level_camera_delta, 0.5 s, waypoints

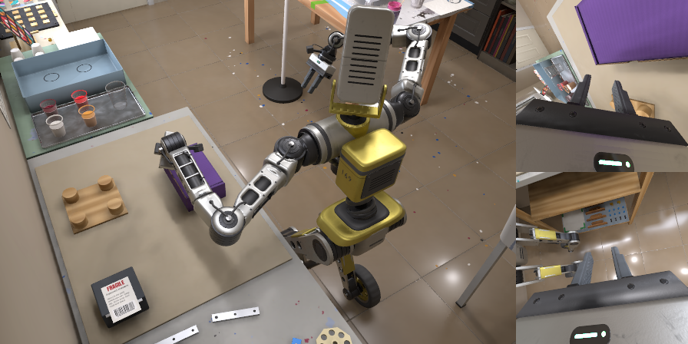R 197 1046 1454, -49 82 -31, -51 2 86, 35. L -298 1028 1053, -28 77 58, -13 56 -82, 40. Base. Camera 1196, 0 72 69, 100 0 0

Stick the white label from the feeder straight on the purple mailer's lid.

R500500501500500500500 L499500501500500500500 B481500513
